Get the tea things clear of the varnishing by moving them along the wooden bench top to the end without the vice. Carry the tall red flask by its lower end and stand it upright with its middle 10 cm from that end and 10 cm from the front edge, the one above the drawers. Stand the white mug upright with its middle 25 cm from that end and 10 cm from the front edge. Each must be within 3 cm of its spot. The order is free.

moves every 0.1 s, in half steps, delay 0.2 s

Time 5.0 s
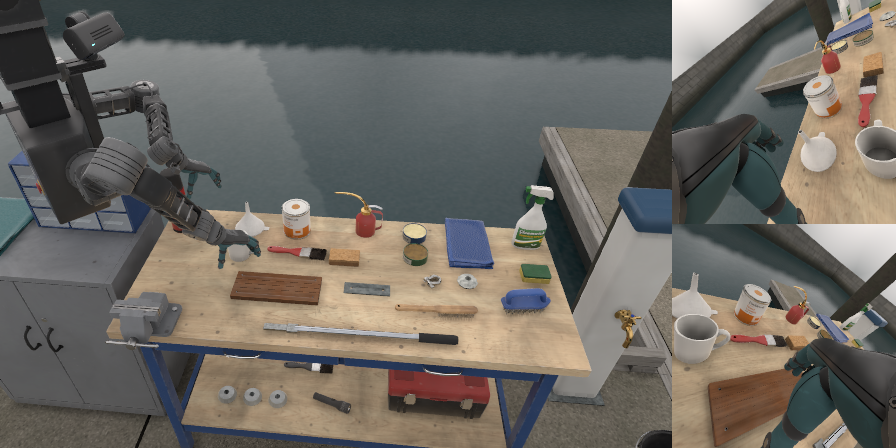C539 R422766537499600500579500562096t515488623i521606624m504606625r487607622e383642476 L381757615500600499421499438096t515512623i521394624m504394625r487393622e323698682

hold
R495512494 L505504517494506500500
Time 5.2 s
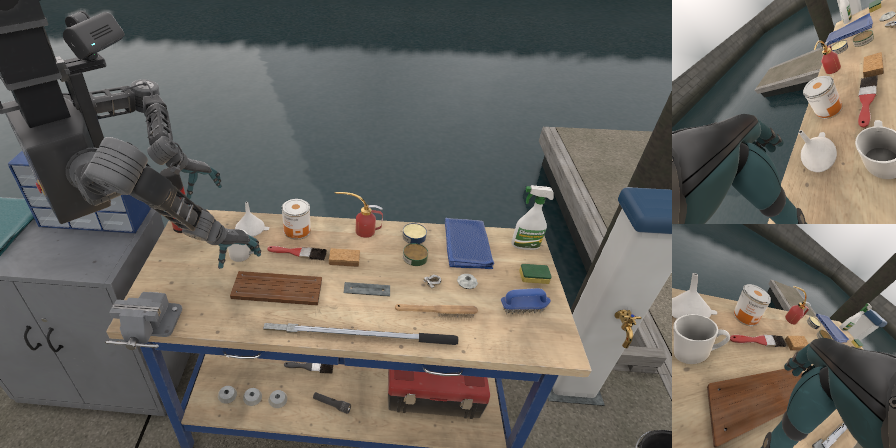C539 R422766537499600500579500562096t515488623i521606624m504606625r487607622e384642476 L381757615500600499421499438096t515512623i521394624m504394625r487393622e323698682

R488524490500498500500 L510510534490512498500
R480534493501498501500 L511514547486518499500
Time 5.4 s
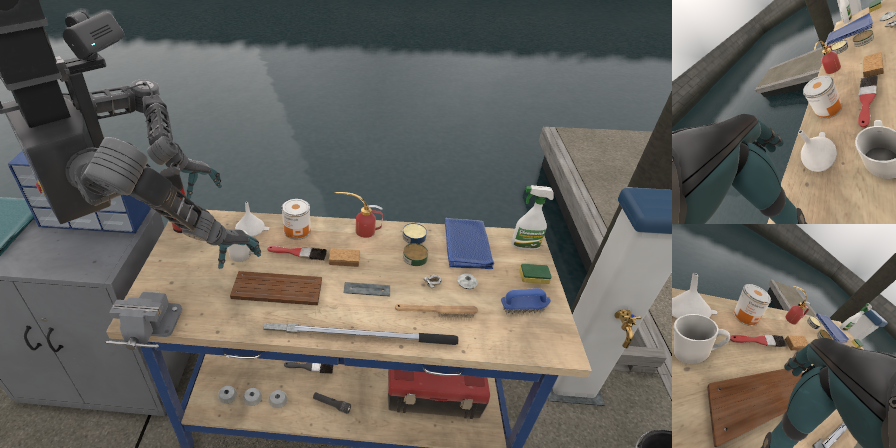C539 R422766536500600500579500562096t515488623i521606624m504606625r487607622e384642476 L381757615500600499421499439096t515512623i521394624m504394625r487393622e323698682

R478538496501498501500 L512518549480524499500
R476540509501496501500 L509518551477526499500
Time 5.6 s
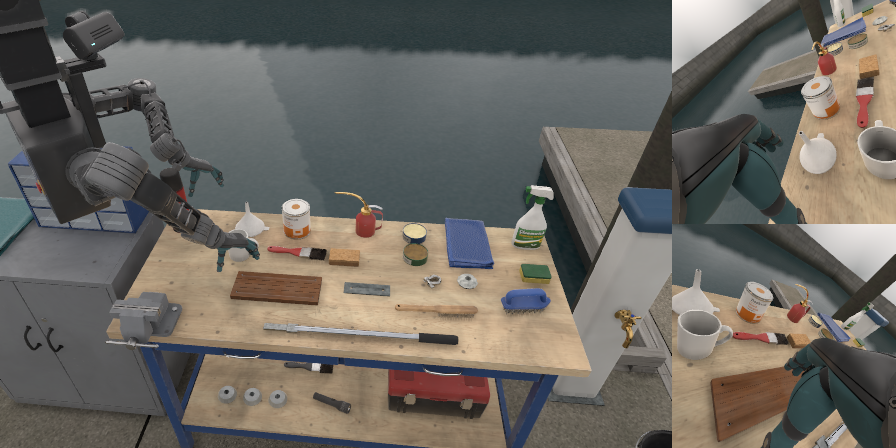C539 R420769535499600500578500562096t515488623i521606624m504606625r487607622e384644474 L383758619500600495418497443096t515512623i521394624m504394625r487393622e319698686

R473542524503494503500 L502520550477528499500
R477536543503494503500 L499522544478530496500
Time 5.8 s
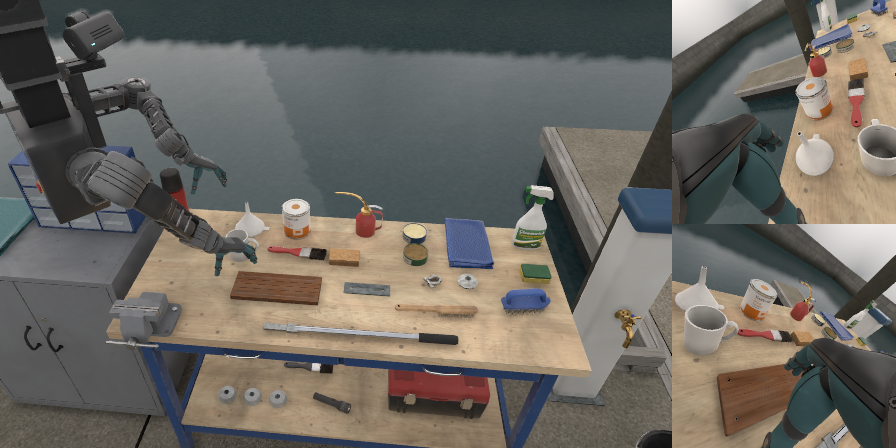C539 R417774536499600501577500564096t515488623i521606624m504606625r487607622e386651471 L384760625499599485412492454096t515512623i521394624m504394625r487393622e308700694

R481528556503494503500 L497524541476528498500
R486518564501494501500 L493524539476528498500e437500525
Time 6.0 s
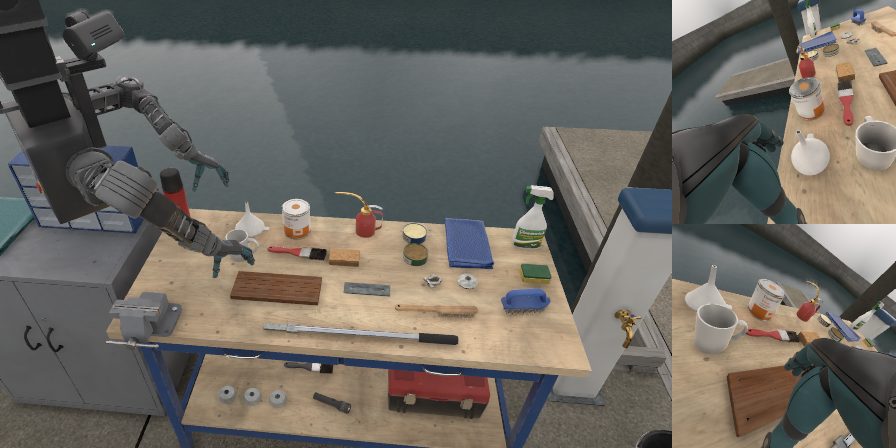C539 R415777539498600502576501565096t515488623i521606624m504606625r487607622e388654470 L384762629498598479408490462096t515512623i521394624m504394625r487393622e304700697

R491512568503496500500 L491522535476528498500e447500519
R493508569503496500500 L487524533476530498500e451504515
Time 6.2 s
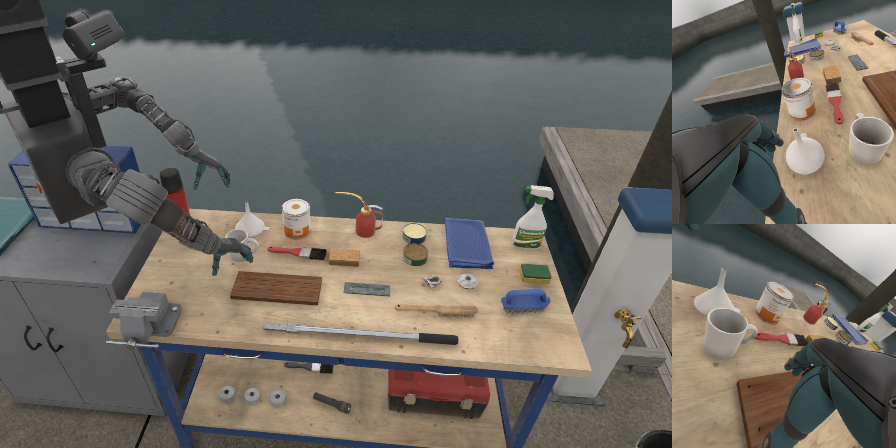C539 R413780545497600503575501567096t515488623i521606624m504606625r487607622e392659471 L383764633496596471405488473096t515512623i521394624m504394625r487393622e296702700

R494504571501496501500 L484528530476530498500
R495502572501498501500e519578494 L482528530476528498500
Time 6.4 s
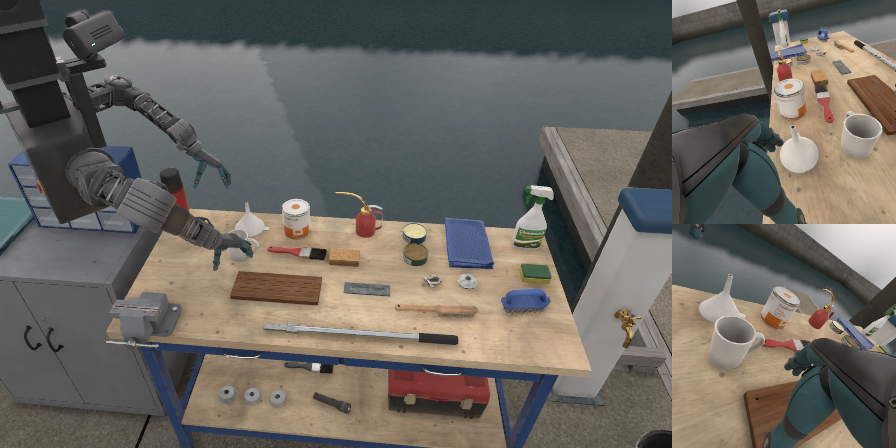C539 R412781554496600504573500568096t515488623i521606624m504606625r487607622e397668471 L382767637492592461402486488096t515512623i521394624m504394625r487393622e287702703

R497500571503498500500e502606482 L480528529477528499500
R499498558 L479528525479526498500
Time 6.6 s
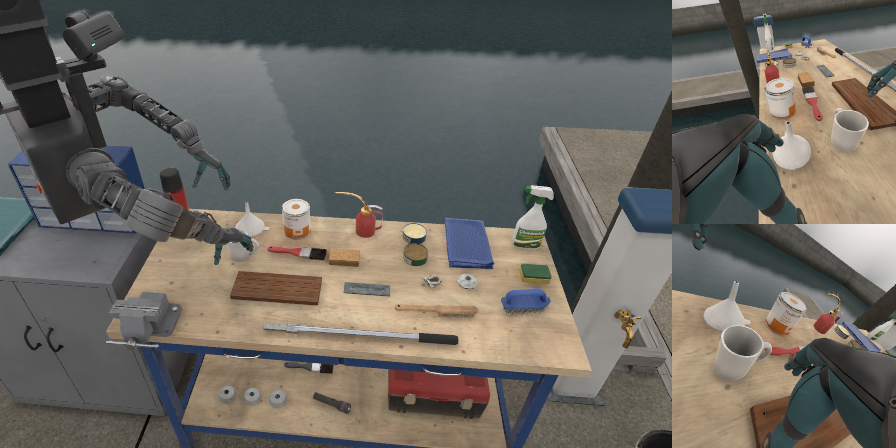C539 R412781560496600504573501569096t515488623i521606624m504606625r487607622e398672471 L380770639490589456401487496096t515512623i521394624m504394625r487393622e285702703

R501498548e448660464 L479528519482524498500
R501498548501498501500e450654486 L474530516482524498500
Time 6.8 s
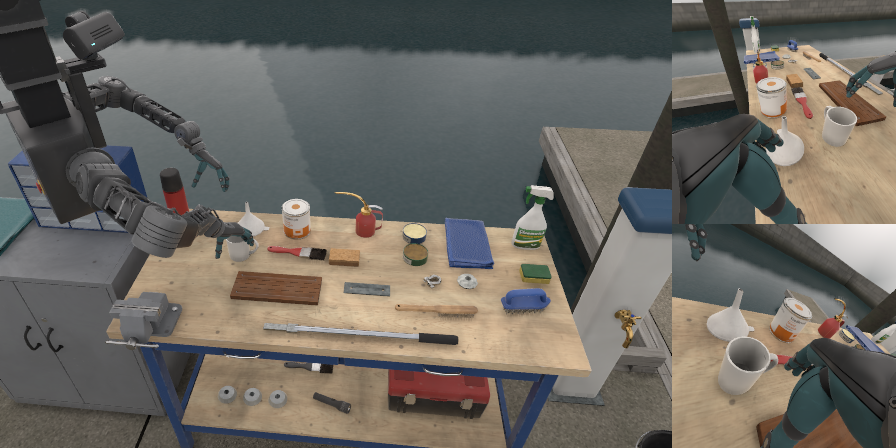C539 R411781567496600504572500569096t515488623i521606624m504606625r487607622e399683470 L378772642485585450401487507096t515512623i521394624m504394625r487393622e282704704

R499496555 L468534518480526499500
R499496555 L464538520477528499500
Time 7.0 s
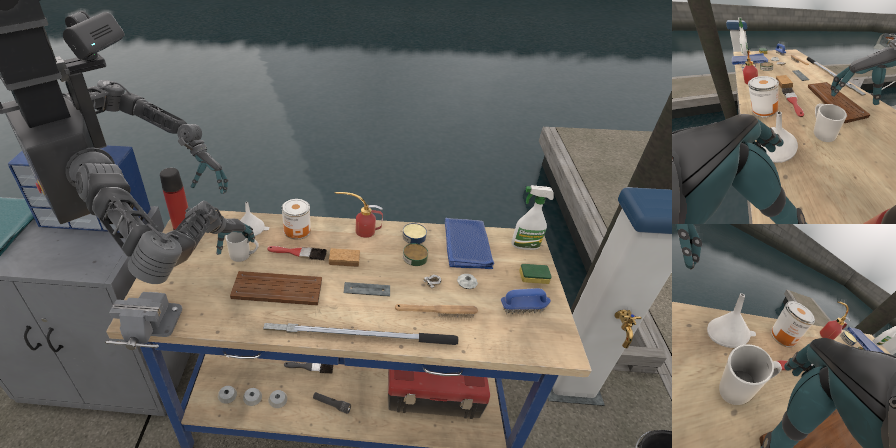C539 R411781572495600505572500569096t515488623i521606624m504606625r487607622e394699466 L376775643482582446402489517096t515512623i521394624m504394625r487393622e280708704

R496496549500498500500 L461538517479526498500
R498496542 L458538514480524496500
